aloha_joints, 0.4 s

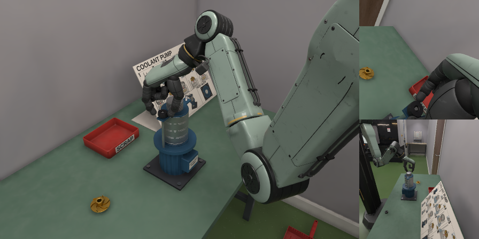R joints 31 9 119 33 -105 -44, 514 -128 266, 0 0 -100, 88 48 0, 16, tips 20 33 147, 20 83 150, 8 52 78, -13 49 70. Torso joints 755. Camera 85 327 678, 51 -63 -58, -77 -63 1
[0.546, 0.157, 2.084, 0.572, -1.833, -0.773, 0.14, 0.020, 0.033, 0.147, 0.020, 0.083, 0.150, 0.008, 0.052, 0.078, -0.013, 0.049, 0.070, 0.755]

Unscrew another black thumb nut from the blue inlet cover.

[0.471, 0.049, 2.218, 0.320, -1.687, -0.415, 0.15, 0.020, 0.031, 0.148, 0.020, 0.081, 0.150, 0.008, 0.052, 0.087, -0.013, 0.048, 0.078, 0.755]
